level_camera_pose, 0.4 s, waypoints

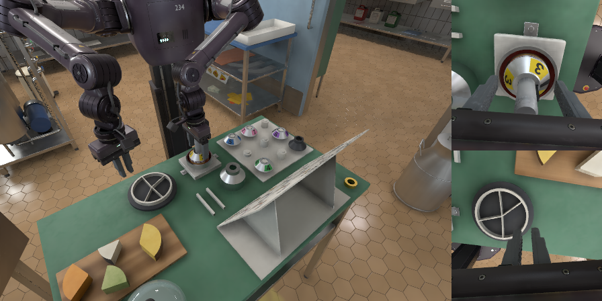R -283 498 476, 0 100 -1, -63 0 -78, 13. L -101 586 665, 1 100 0, -62 1 79, 81. Base. Camera 1505, 0 67 75, 100 0 0
R429625369500600499437500422013 L475647416501600500438501579081 B500500500

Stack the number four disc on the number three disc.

L483628416501600500441501581084
